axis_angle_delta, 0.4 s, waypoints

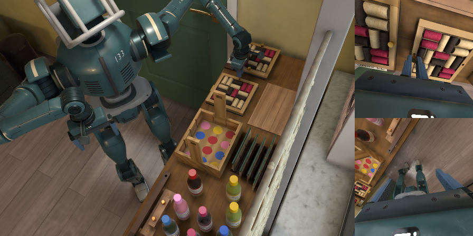R 333 -115 352, 0 0 -100, 0 -100 0, 110. L 119 551 71, -2 0 -100, 58 -81 -1, 12. Base. Camera 968 6 1221, -55 13 -82, 42 90 -13

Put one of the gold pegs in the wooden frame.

left position: 0.0 -0.2 -0.8; gripper: 0.0
base: 0.0 0.0 0.0
